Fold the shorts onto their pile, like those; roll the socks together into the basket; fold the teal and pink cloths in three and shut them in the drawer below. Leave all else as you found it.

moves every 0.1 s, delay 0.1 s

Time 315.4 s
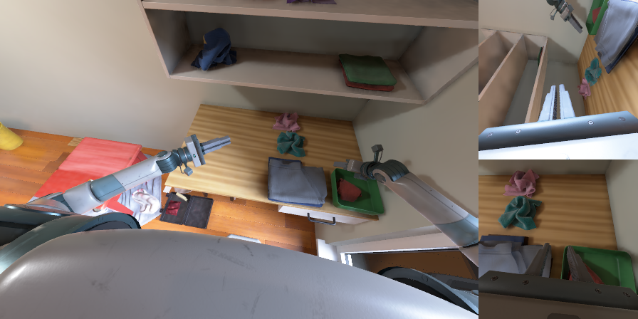C558 R628677353499582558598511485045e654603235 L489636361589505546508597475007e365618277 E510558

R502499510500480490500
R502499508500481491500
R500499505500487494500
R500498502501493497500
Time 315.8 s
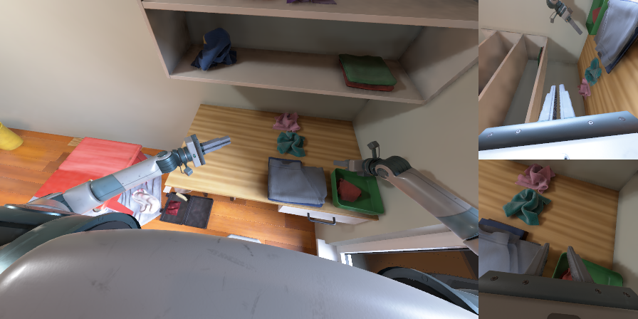C558 R629677356495582557600502506045e655600238 L489636361589505546508597475007e365618277 E510558

hold
hold
hold
hold
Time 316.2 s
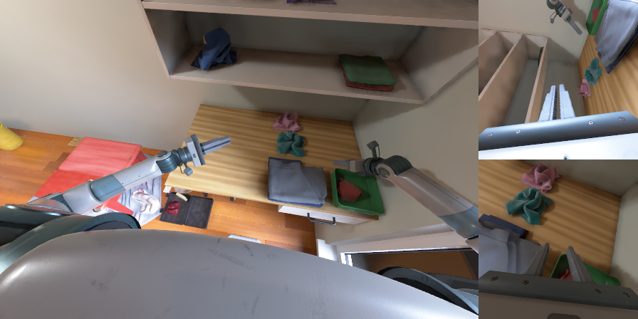C558 R629677357494582558600500510045e655599239 L489636361589505546508597475007e365618277 E510558

hold
Re497505500
R499499499e492515497
Re487524494
Re483530492
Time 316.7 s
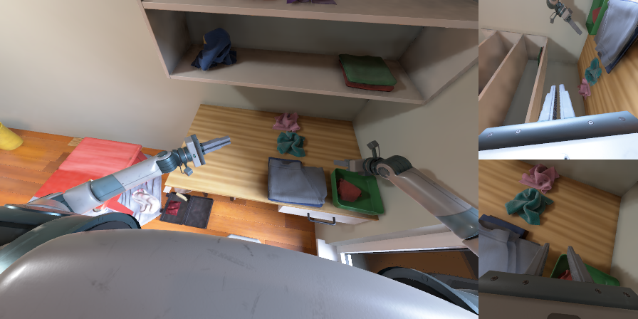C558 R629677357494582558600500510045e654601238 L489636361589505546508597475007e365618277 E510558

Re481532492
Re478534493
Re475535495
Re472536496
